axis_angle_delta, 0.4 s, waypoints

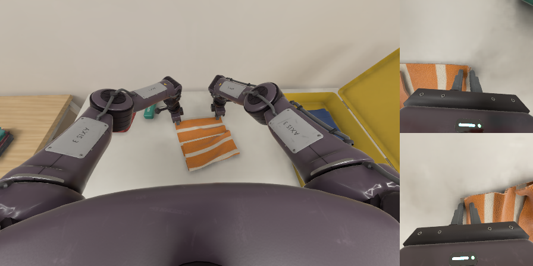R 629 -140 16, 1 0 -100, -99 -10 -1, 14. L 602 111 16, 0 0 -100, 98 19 0, 15. Base. Head -3 60. Camera 123 -3 704, 49 -3 -87, -5 -100 0

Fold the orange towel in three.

right position: -0.5 -0.1 -0.1; rotation: 0.92 -0.17 -0.36 0.3; gripper: 0.6
left position: -0.6 0.0 -0.3; rotation: -0.34 0.22 0.91 0.6; gripper: 0.7
base: -0.1 0.0 0.0
